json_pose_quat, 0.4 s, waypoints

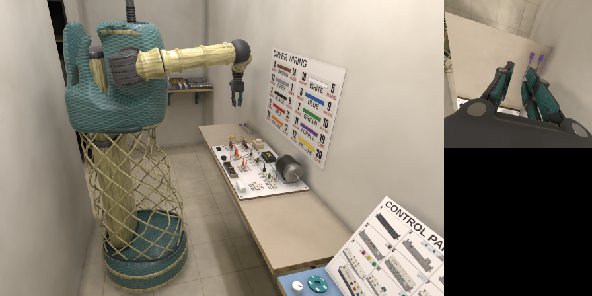R 594 399 1019, 2 -9 -100, 97 25 0, 26. Base. Camera 442 -1426 1589, 3 89 -45, 100 -2 3
{"arm": {"position": [0.594, 0.399, 1.019], "rotation": [0.034, 0.613, 0.789, -0.030], "gripper": 0.026}, "base": [0.000, 0.000, 0.000]}

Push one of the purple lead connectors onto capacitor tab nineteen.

{"arm": {"position": [0.629, 0.398, 0.918], "rotation": [0.029, 0.613, 0.789, -0.022]}}
